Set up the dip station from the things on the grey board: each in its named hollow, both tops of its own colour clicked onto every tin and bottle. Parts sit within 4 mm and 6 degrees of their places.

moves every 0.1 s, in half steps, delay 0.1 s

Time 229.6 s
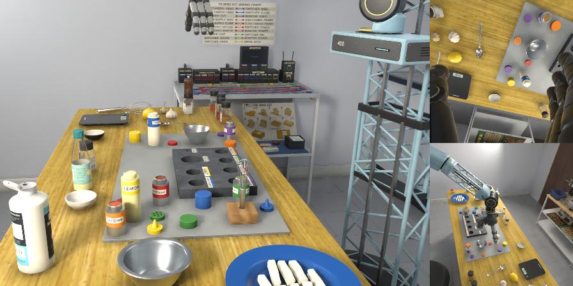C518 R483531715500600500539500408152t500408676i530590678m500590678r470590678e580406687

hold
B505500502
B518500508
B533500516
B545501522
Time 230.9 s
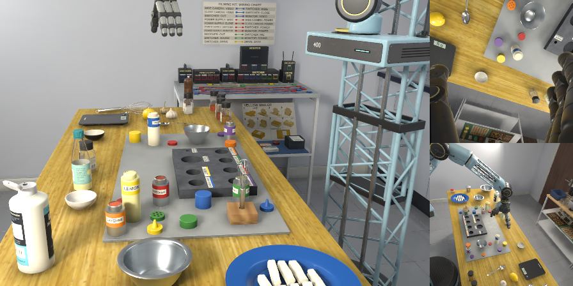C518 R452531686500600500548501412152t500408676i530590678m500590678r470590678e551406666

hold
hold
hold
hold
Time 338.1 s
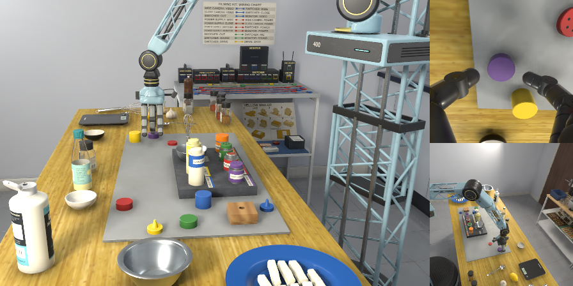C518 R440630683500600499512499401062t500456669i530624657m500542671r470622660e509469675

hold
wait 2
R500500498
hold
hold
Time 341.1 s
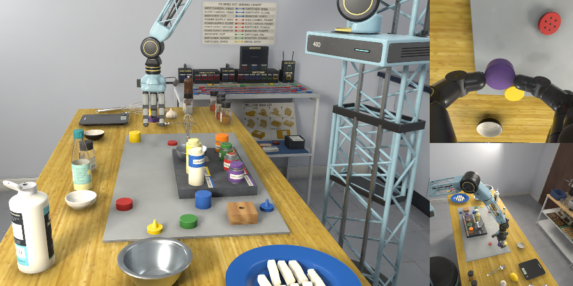C518 R443614679499600501514501401037t500467659i530607670m500527660r470608670e512456672

R547404424500490498500i500496502r500498501
R556420411500488498500t500504498i500501499r500495503
R562440398500486498500i500501499m500494498
R568456393500484498500i500501499
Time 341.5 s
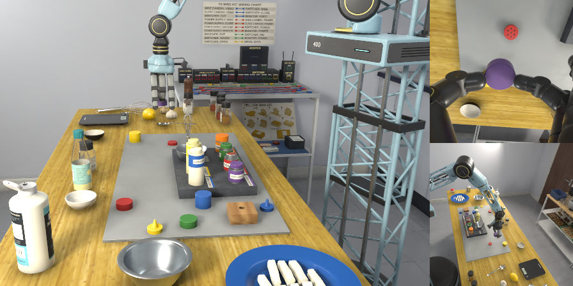C518 R453595662499600501522501402037t500467658i530603672m500527661r470606671e521435663

R569470389500484496500
R569480387500484496500i500501499e522456431
R571490387500484498500
R573498384500484498500
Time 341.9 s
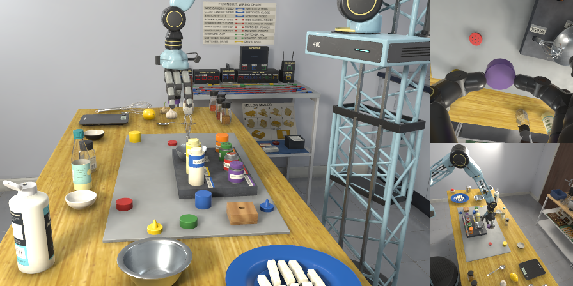C518 R468589638499600501533501406037t500467658i530603672m500527661r470605672e527422649

R571504385500484498500
R569508387500484498500
R571510387498484500500
R571512389498484500500
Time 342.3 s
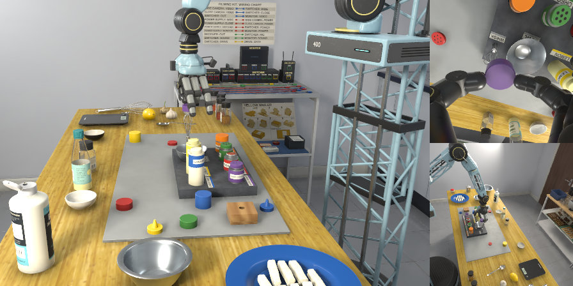C518 R483590613500600501544501410037t500467658i530604671m500527661r470605672e530417632

R571516389500484498500
R569518389500484498500
R569520389500484498500
R571522389500484500500
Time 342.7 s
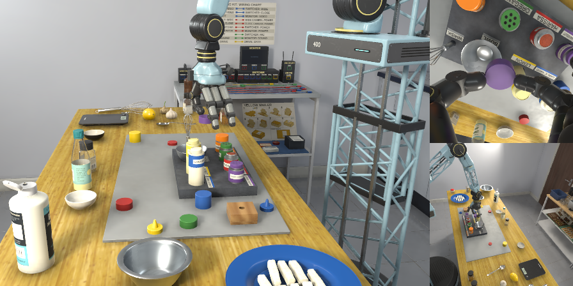C518 R498593589500600500555500416037t500467658i530604671m500527661r470605672e533417614

R571528389500484500500
R569532391498484500500e524522396
R562542398498486500500e522532397
R558552410500488500500
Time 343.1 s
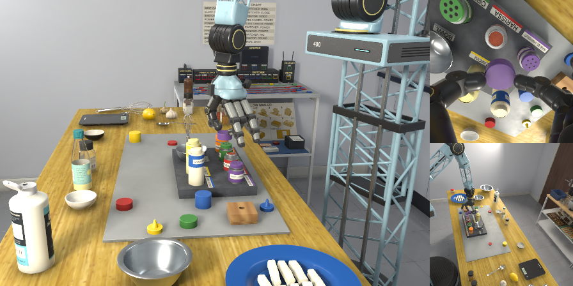C518 R513600565500600500564500423037t500467658i530604671m500527661r470605672e538420592

R539556439500492500500
R520552467500494500500
R509530489
R502508498498500500500
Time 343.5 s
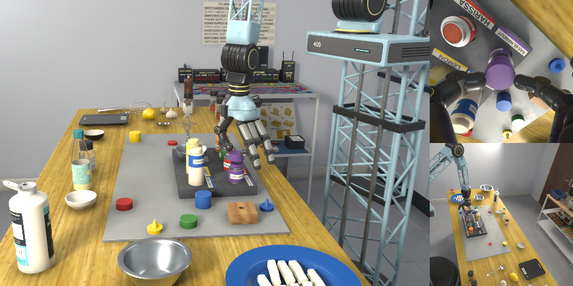C518 R520611553500600501569501427037t500467658i530604671m500527661r470605672e539430574

hold
hold
hold
R498504500
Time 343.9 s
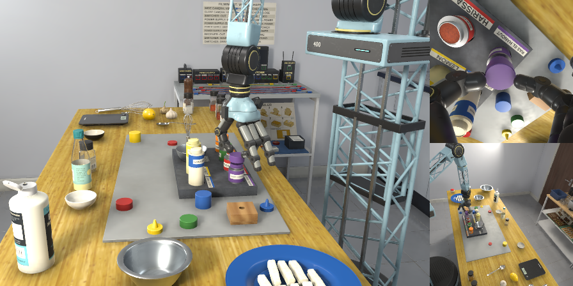C518 R520611553500600500568500427037t500467658i530604671m500527661r470605672e539430574

R500508502
R500510502
R500510500
R500510500
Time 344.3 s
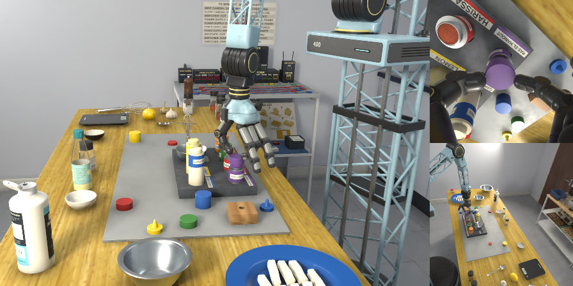C518 R520613553500600500568500427037t500467658i530604671m500527661r470605672e538432573

R500512502
R500512502
R500512500
R500510500
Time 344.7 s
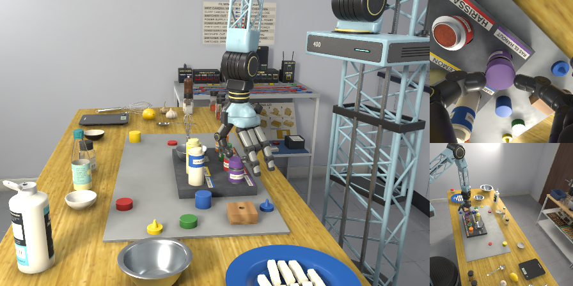C518 R520616553500600500568500427037t500467658i530604671m500527661r470605672e537434572

R500510500
R500510500
R500514500
R500518500
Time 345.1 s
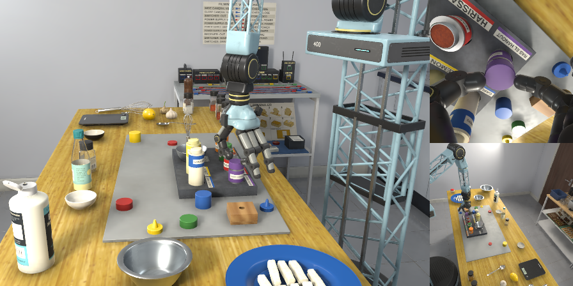C518 R520617553500600500568500427037t500467658i530604671m500527660r470605672e537435571

R500500500
hold
hold
hold
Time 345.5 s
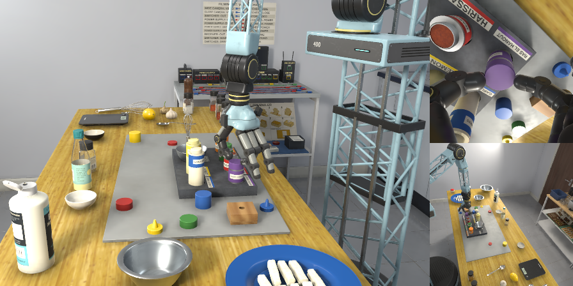C518 R520617553500600500568500427037t500466658i530604671m500527660r470605672e537435571

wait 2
Rt500504499i500501500m500495498r500501499
R500500500t500502499m500498499r500501500
Rt500499500i500499500m500500501r500501500
Ri500499500m500501500r500499500
hold
R500496500t500498500m500502500r500499500
R498472496t500497500m500503500
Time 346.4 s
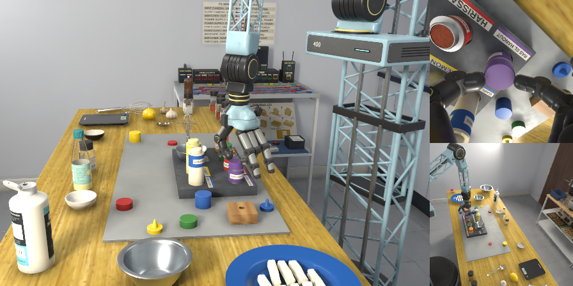C518 R520617553500600500568500427039t500466658i530604671m500528660r470604672e537435571

R495448491500498500500t500494503i500504498m500507501r500504498
R482438468500494500500t500492508i500511494m500510506r500511493
R467446442500492500500t500493511i500516490m500511510r500514490
R447468412500488498500t500495508i500514490r500514490
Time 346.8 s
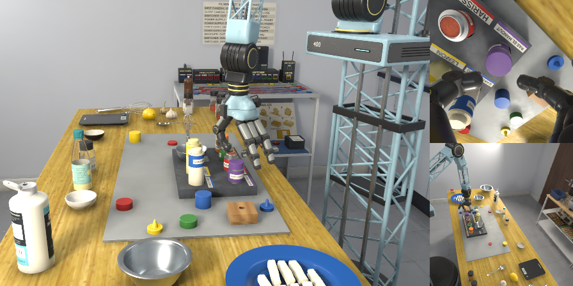C518 R518608550499600500570500428050t500461661i530608669m500534662r470608670e540429575

R434490391500484498500t500499503i500509492r500511492
R429510384500484500500t500500501i500506495r500507495
R433524381500484500500t500499501r500503497
R436536385500484500500t500501499r500501499
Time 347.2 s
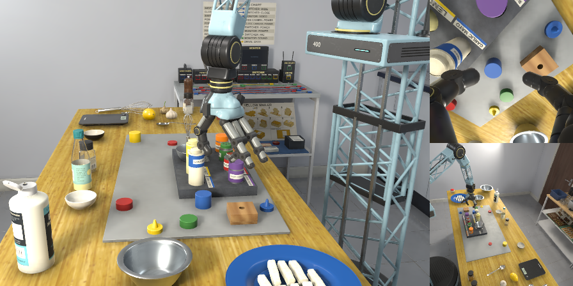C518 R505605528500600500577500436062t500456669i530622659m500542670r470623658e536434573

R436548391498484502500t500502498r500502498e476594451
R442568404496486502500t500501499e478604448
R454582419498488502500e478610454
R472582449498492502500e484594468
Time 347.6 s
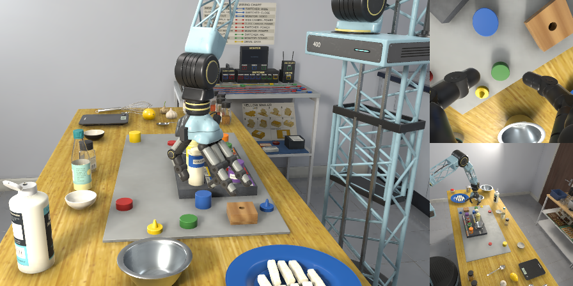C518 R493613507501600501583500445062t500457669i530625657m500542670r470622659e530455564

R487570477
R498540496
hold
hold
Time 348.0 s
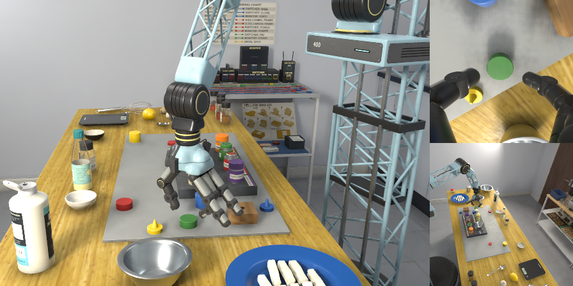C518 R487629498501600501586500449062t500456669i530624657m500541670r470623659e527471559

hold
R500516502t500502497m500498497r500502498
R500532502t500505492m500495492
R500534502
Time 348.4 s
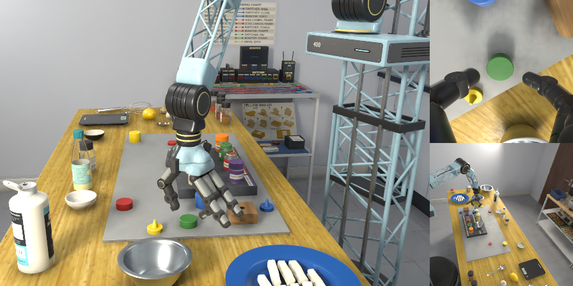C518 R487630498500600500586500449061t500457668i530624657m500541670r470623659e527471558

R500522500t500503494m500495493
R500508500m500495496
Rt500501498m500495498
Rt500501498m500496499
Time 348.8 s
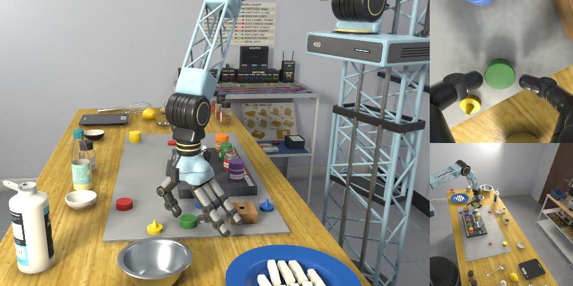C518 R487635498500600500586500449049t500462660i530624657m500534661r470622659e527475558

Rt500502499m500495500
Rt500503500m500495500
Rt500504500m500495500
R500498500m500495500
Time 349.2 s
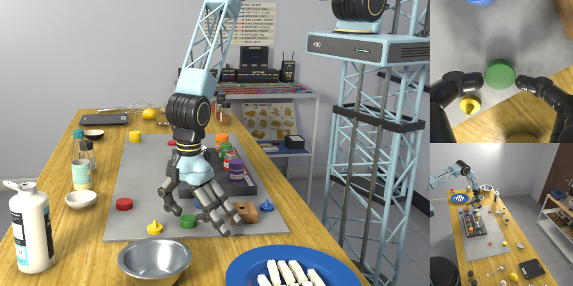C518 R487635498500600500586500449041t500464658i530624657m500529660r470622659e527475558

R500494500t500503500m500495500
Rm500499499
Rt500504499i500499501m500496497r500501499
Rt500506498i500495505m500493496r500497502
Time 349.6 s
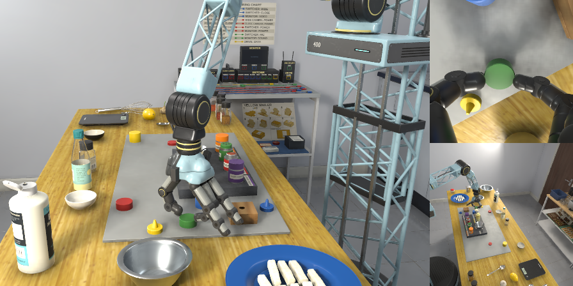C518 R487635498500600500586500449037t500466658i530624657m500526661r470622659e527475558

Ri500491508m500491496r500493506
R500494500t500506498i500491507r500492506
R500474502i500492506m500493497r500494505
R501450506t500505498i500492506m500493498r500495504
